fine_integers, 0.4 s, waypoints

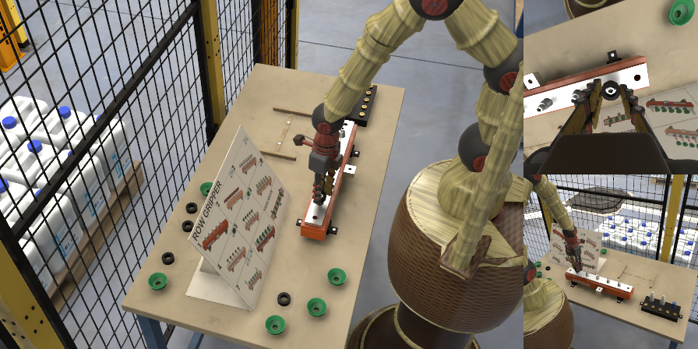R 392 128 953, 1 0 -100, -10 99 0, 33. Base. Camera -142 1054 2136, 44 -54 -72, -79 -61 -2
39245,12849,95273,-1631,31265,-1,3325,0,0,0

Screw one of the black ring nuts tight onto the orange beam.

39217,12831,93549,-531,31313,-23,2249,-1,5,0
